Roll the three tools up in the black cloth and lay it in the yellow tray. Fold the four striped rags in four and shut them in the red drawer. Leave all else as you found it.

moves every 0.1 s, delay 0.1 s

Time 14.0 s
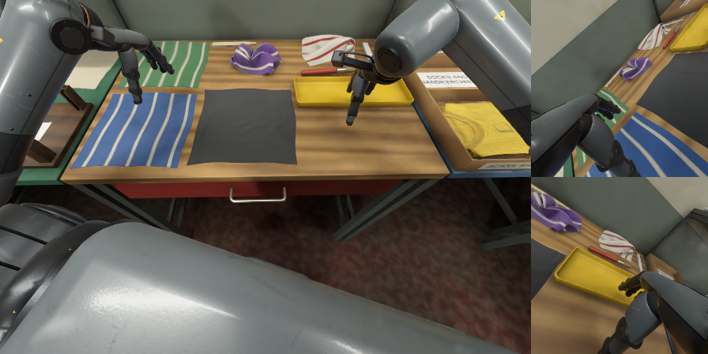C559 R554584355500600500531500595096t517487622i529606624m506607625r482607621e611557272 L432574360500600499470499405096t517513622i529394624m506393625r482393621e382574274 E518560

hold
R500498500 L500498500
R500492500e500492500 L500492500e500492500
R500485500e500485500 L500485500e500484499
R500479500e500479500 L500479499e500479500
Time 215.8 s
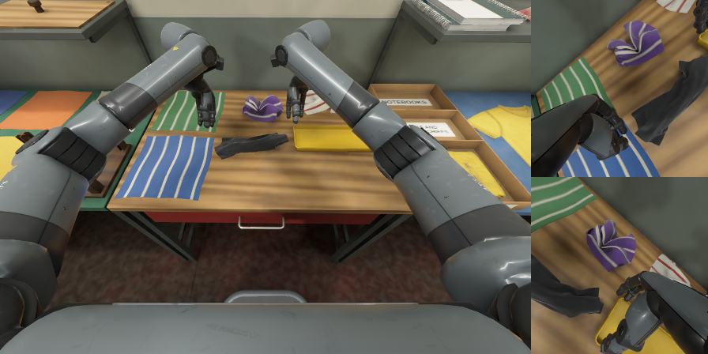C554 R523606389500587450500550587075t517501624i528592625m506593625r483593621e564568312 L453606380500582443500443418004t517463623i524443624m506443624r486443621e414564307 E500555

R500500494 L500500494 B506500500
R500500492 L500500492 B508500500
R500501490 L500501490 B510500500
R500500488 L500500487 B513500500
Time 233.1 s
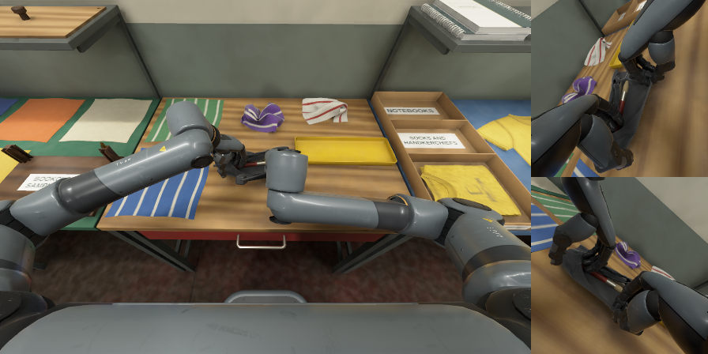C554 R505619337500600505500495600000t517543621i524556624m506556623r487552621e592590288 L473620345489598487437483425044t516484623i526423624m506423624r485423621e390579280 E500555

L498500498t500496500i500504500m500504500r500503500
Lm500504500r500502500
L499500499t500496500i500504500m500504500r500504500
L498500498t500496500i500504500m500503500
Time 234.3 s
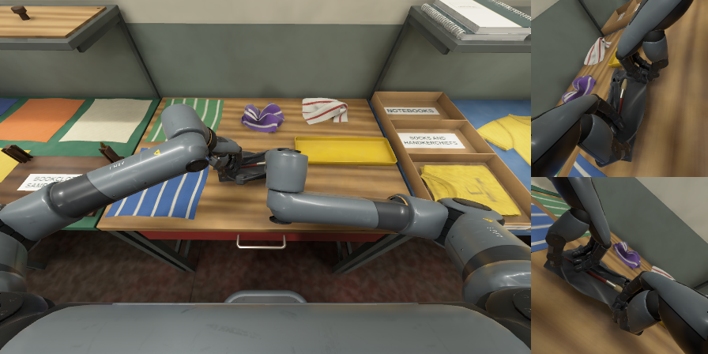C554 R505619337500600505500495600000t517543621i524556624m506556623r487552621e592590288 L471620342489598487437483425020t517472623i525435624m506435624r486436621e388578278 E500555

L499500499t500497500i500504500m500504500r500503500
L498500498t500497500i500503500
L498500498t500497500i500504500m500504500r500504500
L499500498t500497500
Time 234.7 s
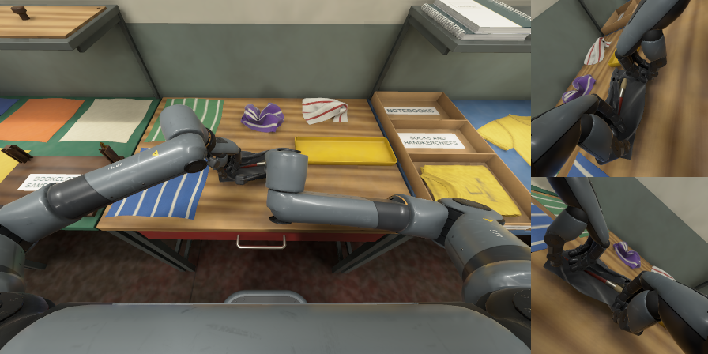C554 R505619337500600505500495600000t517543621i524556624m506556623r487552621e592590288 L470620342489598486437482425012t517468623i525440624m506440624r486440621e388578277 E500555

L499499498t500497500i500504500m500504500r500504500
L499499498t500497500i500504500m500505500r500504500
Lt500497500i500504500r500505500
L499500499t500497500i500505500m500505500r500505500
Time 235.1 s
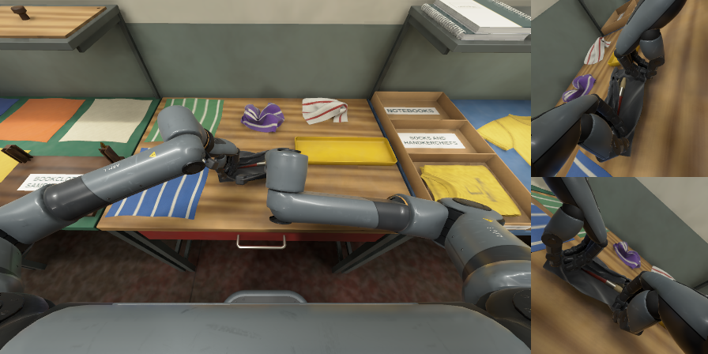C554 R505619337500600505500495600000t517543621i524556624m506556623r487552621e592590288 L470620341489598486437482425004t517465623i524444625m506445624r487444621e387578276 E500555

Lt499497500i500505500m500505500r500505500
Lt499497500i500505499m500505500r500505500
Lt500496500i500505499
Lt500495500
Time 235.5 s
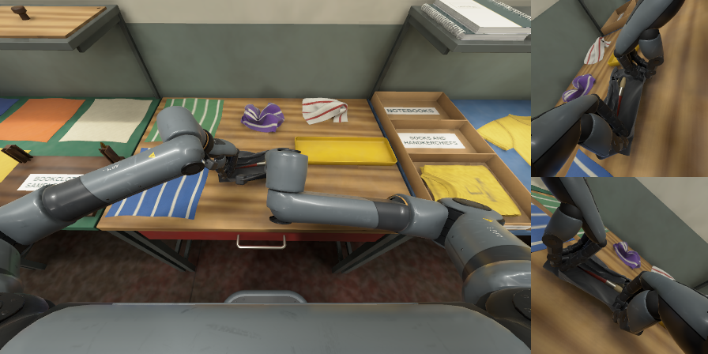C554 R505619337500600505500495600000t517543621i524556624m506556623r487552621e592590288 L470620341489598486437482425000t516462624i524449625m506450625r487450621e387578276 E500555

Lt500494499
Lt500493499
Lt501493498i500503499m500503498
Lt502488496i500506498m500505498
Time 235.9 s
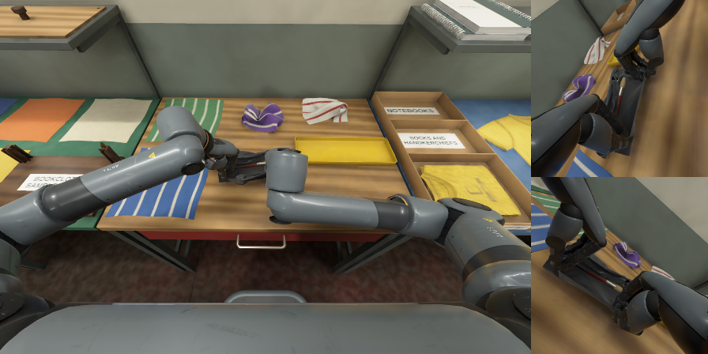C554 R505619337500600505500495600000t517543621i524556624m506556623r487552621e592590288 L470620341489598486437482425000t516461624i524451624m506450626r487452621e387578276 E500555

Lt502484494i499508497m500507497
hold
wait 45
L500501501501500500500
L500502501501499499500
